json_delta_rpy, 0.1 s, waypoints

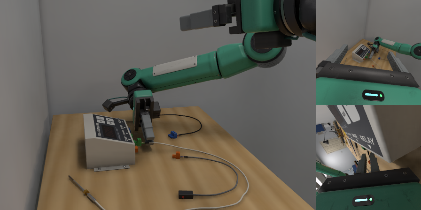R 576 -239 883, -1 89 -46, -3 -46 -89, 11. L 532 54 1189, 36 -91 -18, -93 -37 0, 110. Camera 742 556 1225, -22 -93 -30, -97 23 1

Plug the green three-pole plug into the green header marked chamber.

{"right": {"position": {"x": 0.4, "y": -6.3, "z": 3.4}, "rotation": {"roll": 0.0, "pitch": -0.3, "yaw": 0.0}}, "left": {"position": {"x": 0.7, "y": -0.3, "z": -0.2}}}
